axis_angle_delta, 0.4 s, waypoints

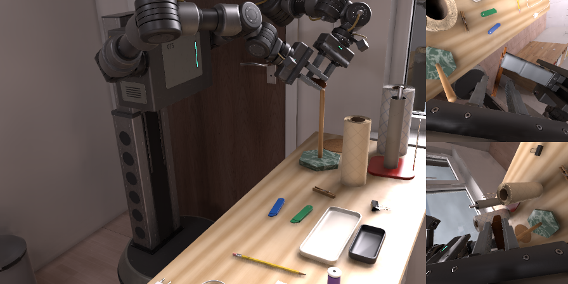R 657 -47 1087, 63 47 -62, -36 -53 -77, 20. L 628 -8 1085, -34 -54 -77, -51 -58 64, 34. Camera 1062 -1144 1409, -54 75 -39, 83 56 -7

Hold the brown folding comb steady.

right position: 0.0 0.0 0.0; gripper: 0.0
left gripper: 0.1
